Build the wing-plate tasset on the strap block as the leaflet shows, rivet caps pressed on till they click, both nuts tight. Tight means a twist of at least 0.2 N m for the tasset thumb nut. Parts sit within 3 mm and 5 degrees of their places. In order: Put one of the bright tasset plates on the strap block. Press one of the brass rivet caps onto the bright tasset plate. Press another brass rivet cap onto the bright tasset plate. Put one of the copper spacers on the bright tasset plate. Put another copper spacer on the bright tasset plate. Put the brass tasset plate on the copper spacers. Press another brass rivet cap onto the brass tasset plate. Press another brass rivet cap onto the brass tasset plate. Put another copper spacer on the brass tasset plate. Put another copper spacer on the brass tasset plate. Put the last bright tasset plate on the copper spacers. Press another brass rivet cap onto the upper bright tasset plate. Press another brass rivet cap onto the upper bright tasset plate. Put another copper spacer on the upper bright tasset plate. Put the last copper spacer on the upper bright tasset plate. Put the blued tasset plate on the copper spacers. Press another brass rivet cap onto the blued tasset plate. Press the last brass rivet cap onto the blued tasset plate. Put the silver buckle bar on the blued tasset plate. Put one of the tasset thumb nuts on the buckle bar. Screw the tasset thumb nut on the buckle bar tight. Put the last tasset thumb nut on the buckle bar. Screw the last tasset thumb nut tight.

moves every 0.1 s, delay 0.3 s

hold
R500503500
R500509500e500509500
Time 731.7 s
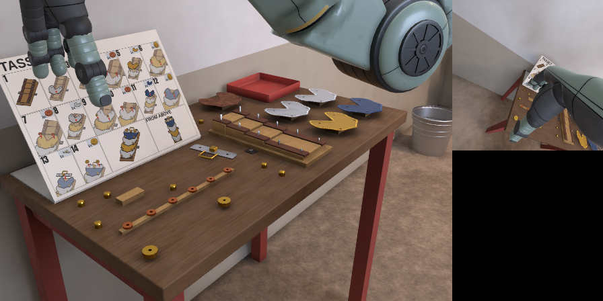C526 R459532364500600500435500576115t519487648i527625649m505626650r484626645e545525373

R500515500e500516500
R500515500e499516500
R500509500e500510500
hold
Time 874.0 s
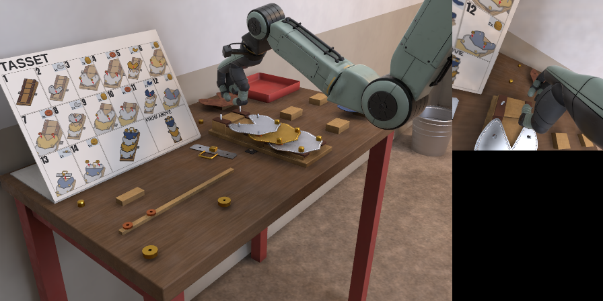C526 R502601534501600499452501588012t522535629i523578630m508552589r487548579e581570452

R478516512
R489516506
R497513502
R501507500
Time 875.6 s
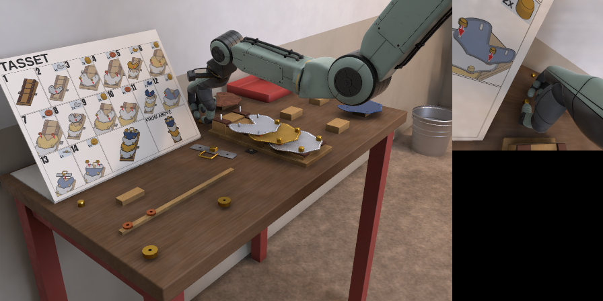C526 R483618542500600500452500587008t522537629i524575630m508552589r487548579e566562462

Rt500502500i501495500
Rt500503500i501495500
Rt500501499i500499499
Rt500503498i500497498m500500498r500500498
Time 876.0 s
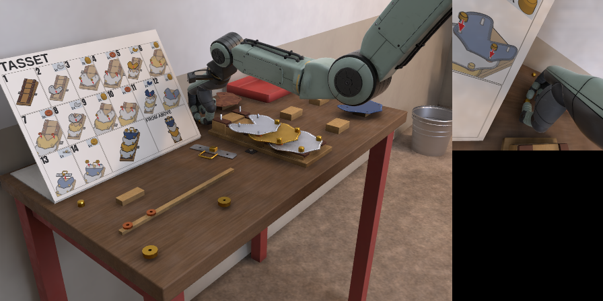C526 R483618543500600500452500588002t522540628i525569631m508552589r487548579e567562462

Rm500500497r500500497
Rt500504499i500496499m500500496r500500497
Rm500500496r500501497
R500499500t501505498i501495498m500500497r500501497
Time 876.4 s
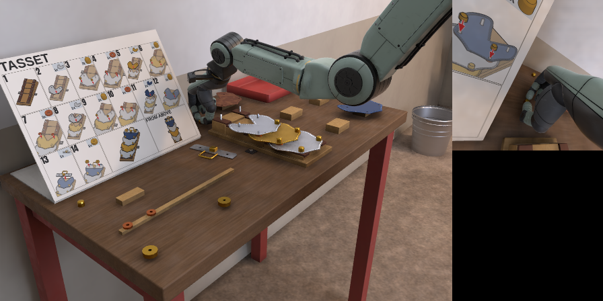C526 R483618543500600500452500588001t522541628i525568630m508553588r487548578e567562462

R500493500t501506498i501494498m500500497
R501484499t501507497i501494497r500500498
R508472496
R518465492t501509497i502492496m500500498r500501498
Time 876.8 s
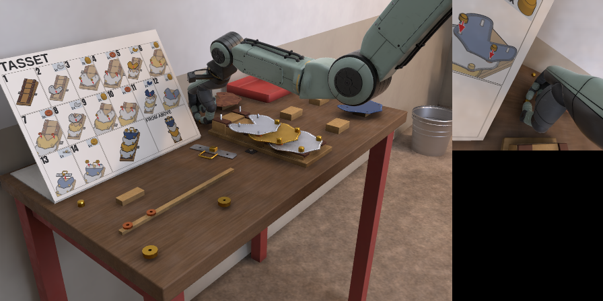C526 R483618542500600500452500588000t522541629i525567631m508553584r487549574e567562462

R531473484
R542485477t501510496i502491495m500500497r500501498
R545493471
R542494466t501511495i501489494m500501498r500500498
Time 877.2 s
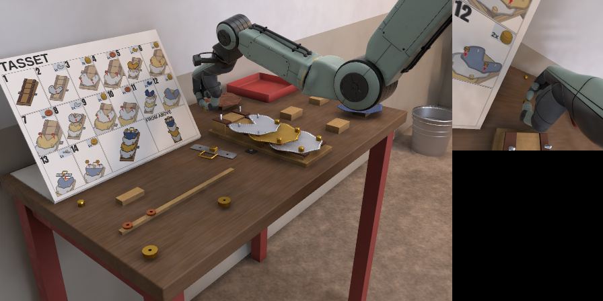C526 R488605540499600501452499588000t522541629i525567631m508553581r487550572e569564460

R538495461
R534494458t502512494i502488493m500501498r500501498
R528494455
R523496454
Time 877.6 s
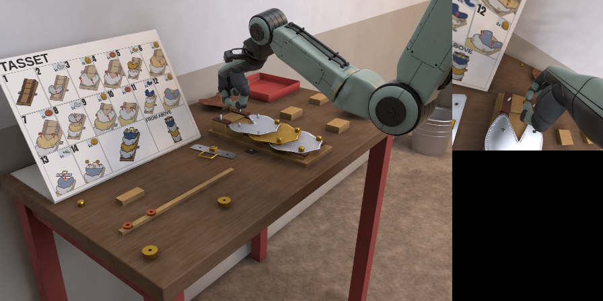C526 R507602526499600501452499588000t522541629i524567632m508553579r487550570e584572448

R517505462
R512513472
R506515485
R501512495t501510495i502490494m500500499r500500499
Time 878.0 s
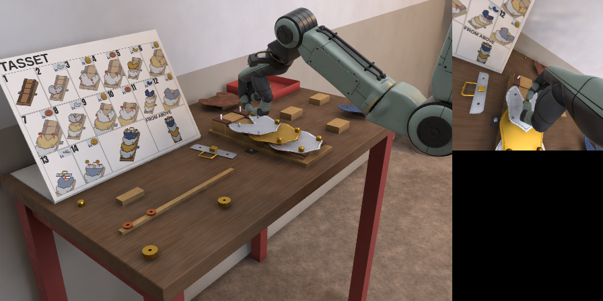C526 R519600505499600501452499588000t522541629i524567632m508554577r487551569e601576432

R500507500t501507497i501493496m500500498
Rt501506497i501494496
R500500500
hold
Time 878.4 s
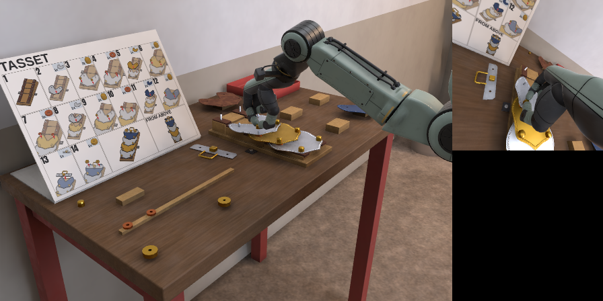C526 R521605501500600500452500588000t522541629i524567632m508554576r487552568e604577429

hold
R500502500
R500503500
R500504500
R500503500
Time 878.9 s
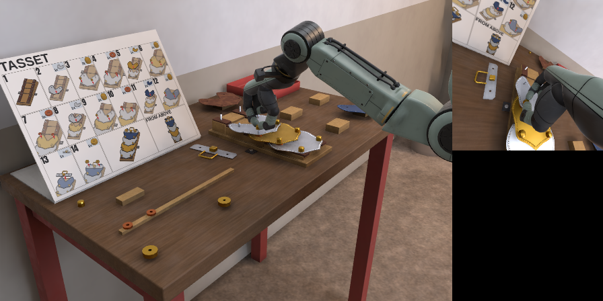C526 R521605501500600500452500588000t522541629i524567631m508554575r487551568e604577429

R500503500
R500503500
R500502500
hold
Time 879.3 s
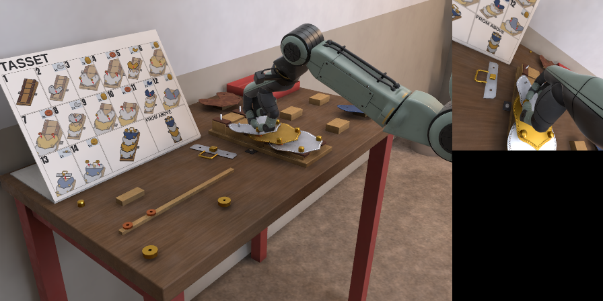C526 R521607501500600500452500588000t522541629i524568631m508554575r487551568e605577428

hold
R500503500
R500505500
R500507500t501507497i501493497
